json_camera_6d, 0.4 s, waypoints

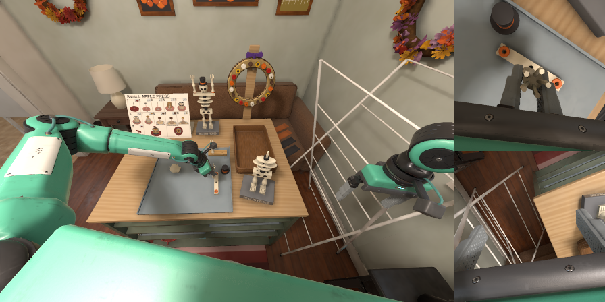R 380 135 422, 0 68 73, -98 -14 13, 110. L -70 104 760, 38 49 79, 41 67 -62, 17. Base. Head 11 47. Camera 746, 0 -68 -73
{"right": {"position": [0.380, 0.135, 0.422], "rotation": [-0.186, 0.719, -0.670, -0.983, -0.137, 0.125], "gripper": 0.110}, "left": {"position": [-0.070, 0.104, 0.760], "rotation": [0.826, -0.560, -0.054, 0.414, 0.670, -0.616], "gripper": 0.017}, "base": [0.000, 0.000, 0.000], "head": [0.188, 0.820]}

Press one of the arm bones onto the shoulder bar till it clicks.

{"right": {"position": [0.380, 0.135, 0.422], "rotation": [-0.186, 0.719, -0.669, -0.983, -0.137, 0.126], "gripper": 0.110}, "left": {"position": [-0.079, 0.143, 0.738], "rotation": [0.900, -0.374, -0.225, 0.133, 0.726, -0.675], "gripper": 0.008}, "base": [0.000, 0.000, 0.000], "head": [0.187, 0.820]}
